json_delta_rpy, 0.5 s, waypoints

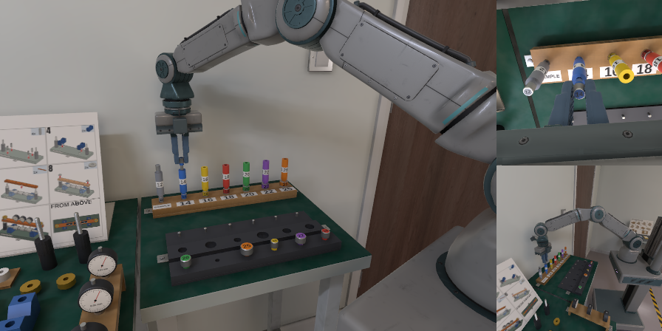R 704 182 136, 0 0 -100, -30 -95 0, 12. Base. Camera 12 471 392, 76 -55 -35, -59 -81 1

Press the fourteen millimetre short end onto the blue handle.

{"arm": {"position": {"x": -0.5, "y": -0.2, "z": -21.7}, "grip": 0.00}}
